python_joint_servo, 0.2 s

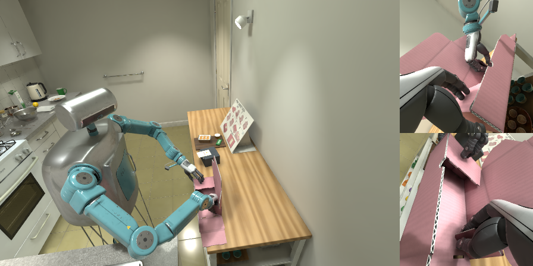R joints 56 34 -67 84 59 -45 -17, 555 -131 18, 18 -7 -98, 54 84 4, 0, tips 15 40 124, 20 52 124, 8 51 124. L joints 52 42 -78 111 11 -33 43, 484 52 65, 38 -22 -90, -60 68 -42, 59, tips 15 -9 124, 21 -84 125, 4 -82 125. Torso joints 362. Base. Camera 454 -798 911, 7 85 -52, 99 -12 -6
right.servo_j([0.975, 0.598, -1.167, 1.461, 1.027, -0.790, -0.295])
right.gripper.move(0.000)
right.move_thumb(0.015, 0.040, 0.124)
right.move_index(0.020, 0.052, 0.124)
right.move_middle(0.008, 0.051, 0.124)
left.servo_j([0.907, 0.733, -1.358, 1.935, 0.189, -0.579, 0.756])
left.gripper.move(0.059)
left.move_thumb(0.015, -0.009, 0.124)
left.move_index(0.021, -0.084, 0.125)
left.move_middle(0.004, -0.082, 0.125)
torso.move(0.362)
base.move(0.000, 0.000, 0.000)

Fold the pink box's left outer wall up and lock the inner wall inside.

right.servo_j([0.968, 0.580, -1.178, 1.413, 1.049, -0.780, -0.328])
right.move_thumb(0.020, 0.075, 0.105)
right.move_index(0.019, 0.031, 0.113)
right.move_middle(0.005, 0.040, 0.118)
left.servo_j([0.970, 0.701, -1.415, 1.853, 0.271, -0.534, 0.719])
left.move_middle(0.005, -0.082, 0.125)
